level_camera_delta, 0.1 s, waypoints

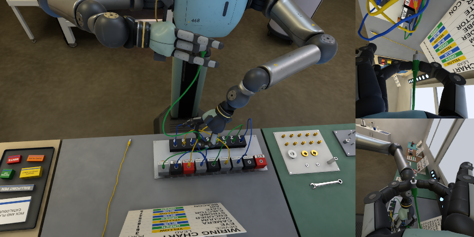R 93 342 464, 99 14 5, 9 -34 -93, 6, tips 0 -14 128, 23 88 141, 0 9 130, -23 78 145. L 117 740 406, -48 84 -26, 43 -3 -90, 7, tips 0 15 129, 23 -77 145, 0 -10 130, -23 -78 145. Base. Camera 1049, 4 83 56, 100 -5 0

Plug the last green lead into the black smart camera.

R569495499500501499494t500515490i500502499m500475481r500500500 L599493494501505503493t500483489i500500500m500525482r500500500 B500500500
